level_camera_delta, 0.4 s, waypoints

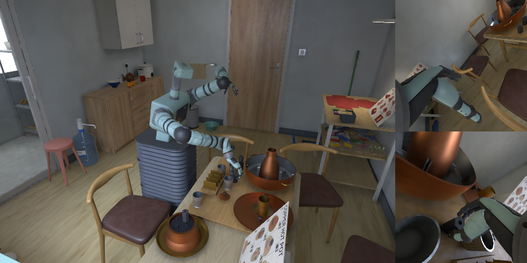R 215 845 1210, 0 100 1, 60 1 -80, 37, tips 13 15 104, 18 64 106, 3 64 105. L 261 556 1948, 0 100 0, -88 0 47, 81, tips 13 10 103, 18 -89 104, 3 -90 105. Base. Camera 1658, -1 42 91, 100 1 0

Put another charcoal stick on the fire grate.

R500500500500500500484t500507500i500490500m501493500 L500500500 B500500500
